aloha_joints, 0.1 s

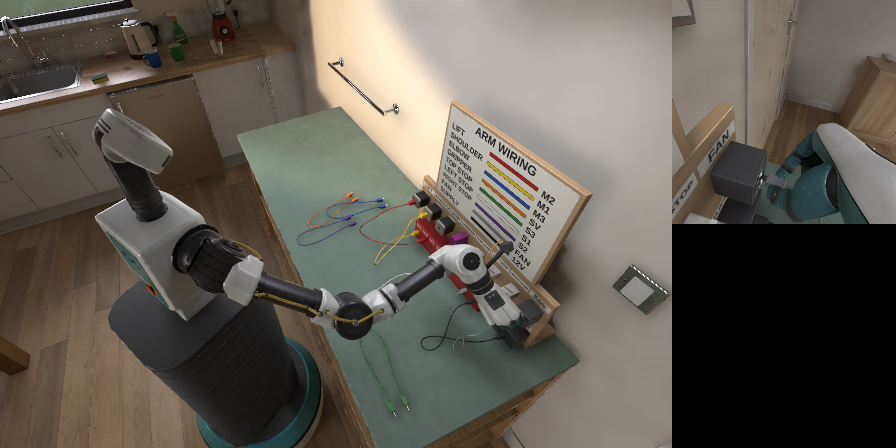R joints 35 47 61 -7 -85 107, 441 -746 168, 35 -30 -89, -54 -84 7, 1, tips 18 35 124, 16 57 125, 7 46 62, -10 44 56, -22 42 51. Torso joints 350. Base. Camera -176 -720 1039, 52 46 -72, 62 -78 -6
[0.615, 0.825, 1.062, -0.117, -1.479, 1.871, 0.01, 0.018, 0.035, 0.124, 0.016, 0.057, 0.125, 0.007, 0.046, 0.062, -0.010, 0.044, 0.056, -0.022, 0.042, 0.051, 0.350, 0.000, 0.000, 0.000]

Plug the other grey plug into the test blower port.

[0.581, 0.840, 1.102, -0.092, -1.497, 1.886, 0.00, 0.023, 0.060, 0.115, 0.021, 0.035, 0.115, 0.007, 0.045, 0.063, -0.011, 0.043, 0.055, -0.022, 0.042, 0.051, 0.350, 0.000, 0.000, 0.000]
